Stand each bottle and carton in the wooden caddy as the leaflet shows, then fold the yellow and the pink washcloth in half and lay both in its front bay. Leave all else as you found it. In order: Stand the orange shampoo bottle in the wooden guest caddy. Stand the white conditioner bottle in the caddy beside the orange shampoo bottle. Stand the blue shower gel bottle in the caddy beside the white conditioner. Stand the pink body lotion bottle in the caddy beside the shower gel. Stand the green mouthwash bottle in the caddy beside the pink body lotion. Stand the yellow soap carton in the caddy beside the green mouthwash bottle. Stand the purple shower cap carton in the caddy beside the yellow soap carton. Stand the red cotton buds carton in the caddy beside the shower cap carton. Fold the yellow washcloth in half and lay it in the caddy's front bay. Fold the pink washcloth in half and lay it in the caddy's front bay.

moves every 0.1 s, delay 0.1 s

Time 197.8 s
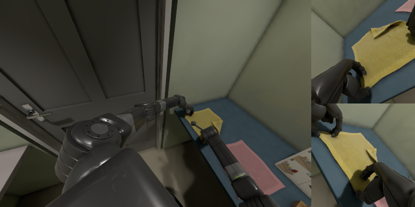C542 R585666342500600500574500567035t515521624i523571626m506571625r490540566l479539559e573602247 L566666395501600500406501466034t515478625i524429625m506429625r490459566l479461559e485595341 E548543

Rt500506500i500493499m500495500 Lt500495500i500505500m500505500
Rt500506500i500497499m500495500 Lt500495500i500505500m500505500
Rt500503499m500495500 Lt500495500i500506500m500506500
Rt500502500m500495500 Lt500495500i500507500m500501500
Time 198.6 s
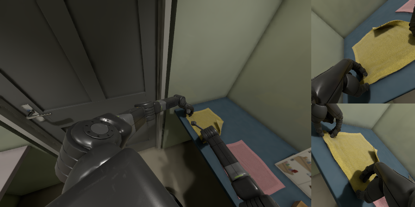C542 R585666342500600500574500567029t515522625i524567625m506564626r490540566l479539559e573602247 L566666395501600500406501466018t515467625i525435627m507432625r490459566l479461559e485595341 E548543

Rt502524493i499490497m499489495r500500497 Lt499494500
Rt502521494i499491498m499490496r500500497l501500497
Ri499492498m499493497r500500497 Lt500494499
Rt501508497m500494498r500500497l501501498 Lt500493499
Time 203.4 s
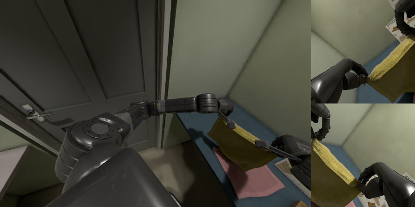C542 R618602295530593521564464568001t516541623i524558625m507555626r489543556l478542551e619569195 L586602340530593521414536463000t516451624i526437627m506436625r490457556l478458551e480594344 E548543

Re497514500
R499499500500499499500e493529500
Re488541500
Re485544502
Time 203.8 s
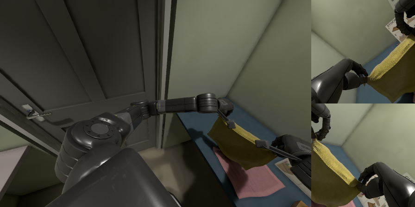C542 R618602295530593521563464569001t516541623i524558625m507555626r489543556l478542551e618573194 L586602340530593521414536463000t516451624i526437627m506436625r490457556l478458551e480594343 E548543

Re482544504
Re479544507
Re476543509
Re473542511
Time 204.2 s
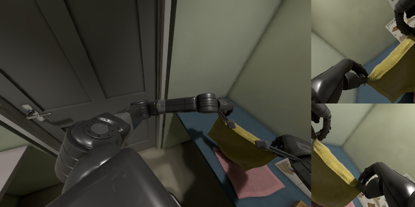C542 R618602295530593521563464569001t516541623i524558625m507555626r489543556l478542551e612590196 L586602340530593521414536463000t516451624i526437627m506436625r490457556l478458551e480594344 E548543

Re470541513 L499499499
Re467539516
Re463538519
Re460535521
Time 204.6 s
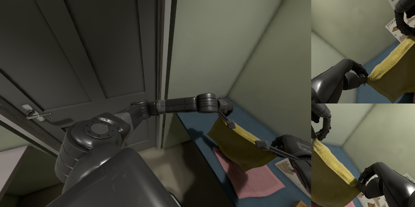C542 R618602295530593521563464569001t516541623i524558625m507555626r489543556l478542551e601605200 L586602340530593521414536463000t516451624i526437627m506436625r490457556l478458551e480594344 E548543

Re458532524
Re456528526
Re455523527
Re466514520
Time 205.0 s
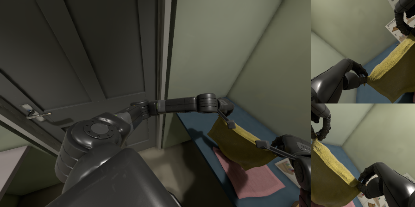C542 R618602295530593521563464569001t516541623i524558625m507555626r489543556l478542551e585617209 L586602340530593521414536463000t516451624i526437627m506436625r490457556l478458551e480594343 E548543

hold
hold
hold
hold
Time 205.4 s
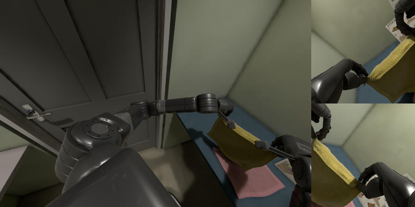C542 R618602295530593521563464569001t516541623i524558625m507555626r489543556l478542551e577621214 L586602340530593521414536463000t516451624i526437627m506436625r490457556l478458551e480594343 E548543

B500499498
B499497489
B498492474
B497487457
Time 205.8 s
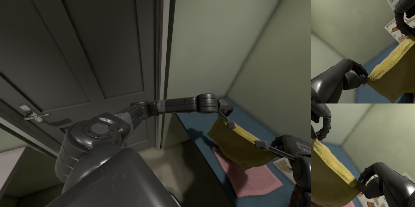C543 R618602295531593521563464569001t516541623i524558625m507555626r489543556l478542551e577621213 L586602340530593521414536463000t516451624i526437627m506436625r490457556l478458551e480594342 E548543

B496483444
R502500496 B494480433
B493479428
B494479428
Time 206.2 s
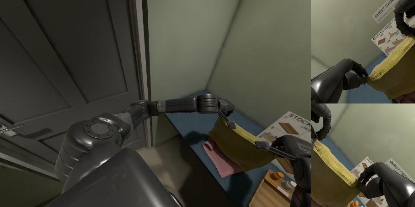C543 R618602294530593521563464569001t515540623i524558625m507555626r489543556l478542551e577621216 L586602340530593521414536463000t517451624i526437627m506436625r490457556l478458551e476594343 E548543

B494480431
B495482438
B496485449
B497489464
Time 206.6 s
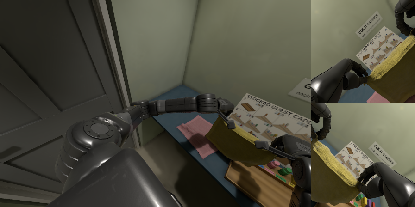C542 R618602295530593521563464569001t515540623i524558625m507555626r489543556l478542551e576621216 L586602340530593521414536463000t517451624i526437627m506436625r490457556l478458551e477594344 E548543

R499499500500501500500 B498494482
hold
hold
hold
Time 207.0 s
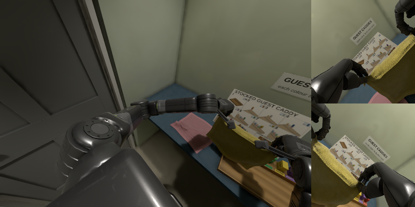C542 R618602295530593521564464568001t515540623i524558625m507555626r489543556l478542551e576621214 L586602340530593521414536463000t517451624i526437627m506436625r490457556l478458551e480594344 E548543

hold
hold
hold
E496500
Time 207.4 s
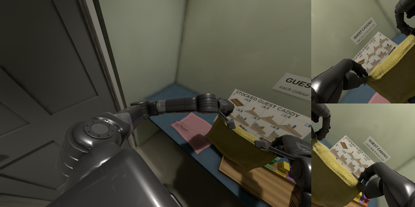C542 R618602295530593521564464568001t515540623i524558625m507555626r489543556l478542551e577621214 L586602340530593521414536463000t517451624i526437627m506436625r490457556l478458551e480594343 E548543

E479500
E448500
E413500
E383500
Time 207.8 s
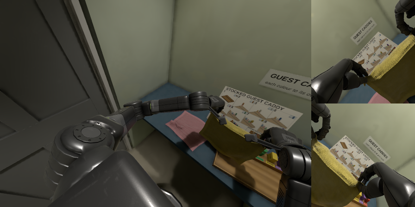C542 R610602308528593524556464575001t515540623i524558625m507555626r489543556l478542551e578621223 L573602349527593524419536454000t517451624i526437627m506436625r490457556l478458551e467594341 E542543

E366500
E363500
E375500
E401500
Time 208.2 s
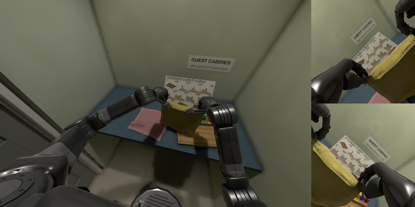C542 R545602358509593536503464593001t515540623i524558625m507555626r489543556l478542551e568621270 L491602371508593536460536416000t517451624i526437627m506436625r490457556l478458551e410594303 E507543

E437500
hold
hold
hold
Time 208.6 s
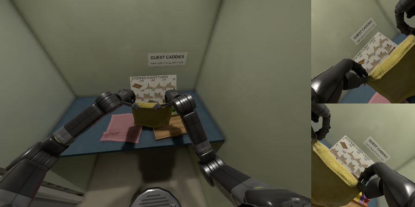C542 R517602365501593537483464592001t515540623i524558625m507555626r489543556l478542551e558621284 L461602366501593537479536409000t517451624i526437627m506436625r490457556l478458551e396594282 E494543

hold
hold
hold
R514499498500498500500e523497501 L514498494500498500500
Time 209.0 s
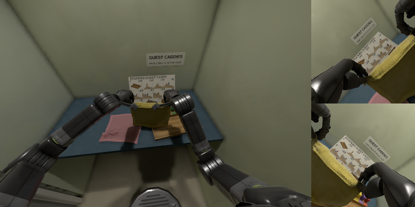C542 R516602365501593537482464592001t515540623i524558625m507555626r489543556l478542551e558621284 L461602366500593537479536409000t517451624i526437627m506436625r490457556l478458551e396594282 E494543

R528498497500496500500e540496499 L528498489500496500500
R542498496500494500500 L542498484501494500500
R546498495500493501500 L547498482501493500500
R547498495500493501500 L548497481500493500500
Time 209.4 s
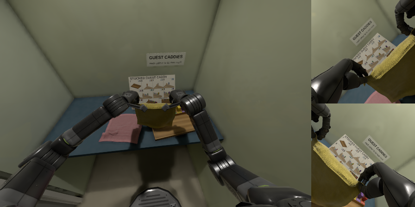C542 R527602364499593537477464590001t515540623i524558625m507555626r489543556l478542551e569620283 L471602362499593537484536408000t517451624i526437627m506436625r490457556l478458551e402596285 E494543

R546498495500493500500 L547497481500493500500
R544498496500493500500 L546498482500492500500
R544498496501493500500 L546498483500492500500e548502516
R544498496500493500500 L546498482500493500500e548499514
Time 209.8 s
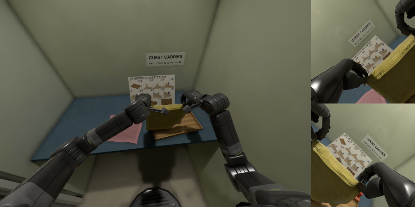C542 R543602363495593537469464588001t515540623i524558625m507555626r489543556l478542551e583619277 L489602355495593537494536407000t517451624i526437627m506436625r490457556l478458551e419600291 E494543

R544499496500493500500 L546498483500493501500e549498511
R540503501499493500500 L543503488500493500500e547499507
R533509507499494500500 L536509496499494500500e536494507
R517516517497496499500 L519518509497496499500e515492507
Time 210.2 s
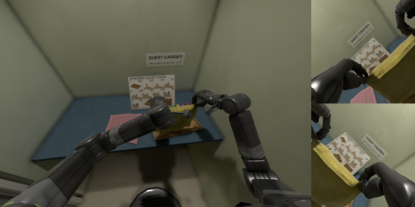C542 R561603363491593535460464585001t515540623i524558625m507555626r489543556l478542551e597615270 L507603350491593536503536407000t516451624i526437627m506436625r490457556l478458551e440599297 E494543

R502522524496498498500 L503523520495498498500e501494504
R492527528493499498500 L492528527493500498500
R490530529492500498500 L489530529491500497500
R491532529490500497500 L490532529489500497500
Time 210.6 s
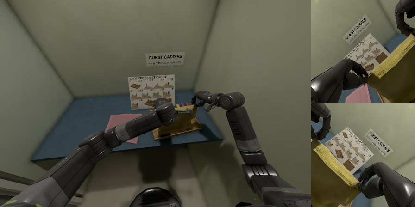C542 R561612371492595529458471586001t516540623i524558625m507555626r489543556l478542551e595614273 L507612357492595529505529405000t516452624i526438627m506436625r490457556l478458551e440598297 E494543

R492533529488500496500t502517493 L492533529488500496500
R492533528487500496500 L493534529487501496500
R492533529487501496500 L492535529487501496500e503491506
R491535529486501496500 L491535529486500496500e504481512
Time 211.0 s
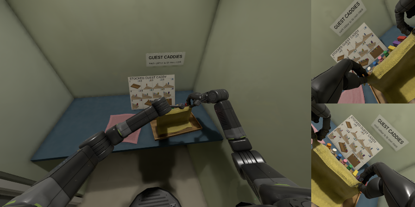C542 R559625382496599513457486589001t516540623i524557625m507555626r489543556l478542551e589611284 L505625368496599513505513401000t516452624i526438627m506436625r490457556l478458551e441598297 E494543

R491534529486500496500 L491533528487500496500m499511496e505475515
R492531526488500496500 L491530526488500496500e509474514
R493525521490500497500i498490497 L493525522490500497500e512476511
R496515512 L495515513494500498500i496516495e510484508
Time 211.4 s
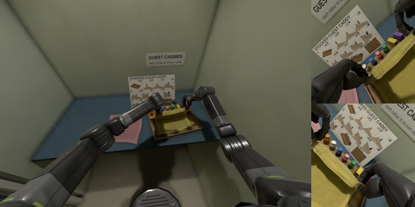C543 R556638392501600495457505590001t516540623i524557625m507555626r489543556l478542551e580604297 L502638378501600495506495400000t516452624i526438627m506437625r490457556l478458551e443591301 E494543

R498505504498500499500
Ri497490496m499488494
hold
L498498499
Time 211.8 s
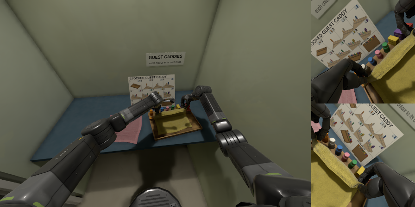C543 R555640394502600492457508590001t515539623i524556625m507554626r489543556l478542551e577601301 L502641380502600491505491401000t516453624i525439627m506437625r490457556l478458551e445586303 E494543

hold
hold
R498499500 L498499500
L497499500
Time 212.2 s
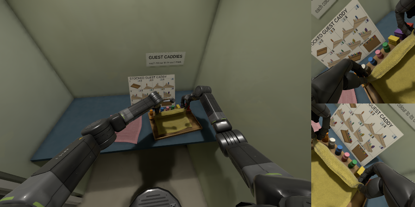C543 R555641394502600492457508590001t515539623i523557625m507554626r489543556l478542551e577601301 L502641380502600492505491401000t516453624i525439627m506437625r490457556l478458551e445586303 E494543

R498499499
hold
hold
hold
R501503494496500499500 L500503493496499499500e502497501
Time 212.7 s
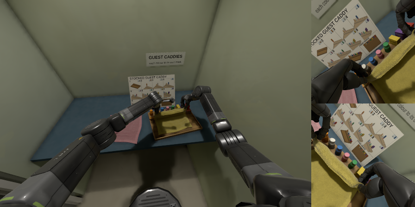C543 R555641394502600492457508590001t515539623i523557625m507554626r489543556l478542551e576601301 L501641381502600492505491401000t516453624i525439627m506437625r490457556l478458551e445586303 E494543

R503507489491500498500 L502507487491499497500e503494502
R504511485488499497500 L504511483488499496500e505492504
R505513484486499496500 L504513482487499496500e506493503
R505514484486499496500 L504515481487499497500e508495502
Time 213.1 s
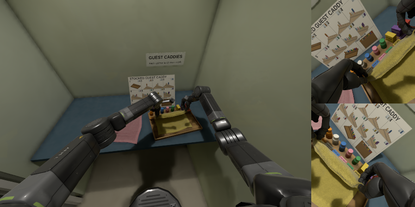C543 R557644390505598481457519588001t515539623i523556625m507554625r489543556l478542551e576600302 L502644376505598481506480402000t516453624i525439627m506438625r490457556l478458551e445585304 E494543

R504514484487500496500 L504515481487499497500e509496501
R504515484488500497500 L504515482487500496500e510496501
R504516484489500497500t502519492 L503515483488500496500e510497501
R504516484489499497500 L502516484489500497500i497515494e512498500
